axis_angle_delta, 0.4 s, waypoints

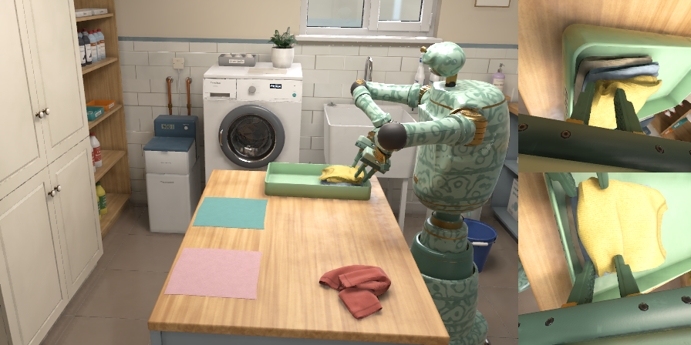R 379 -52 82, 45 26 -85, 88 0 47, 28. L 382 54 79, 46 -27 -85, 88 -2 48, 28. Base. Camera 677 1861 778, 6 -93 -36, -100 -7 1

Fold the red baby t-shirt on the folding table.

right position: -1.0 -1.6 6.1; rotation: -0.18 0.98 -0.06 14.7
left position: -1.0 1.5 6.5; rotation: 0.20 0.98 0.05 15.2
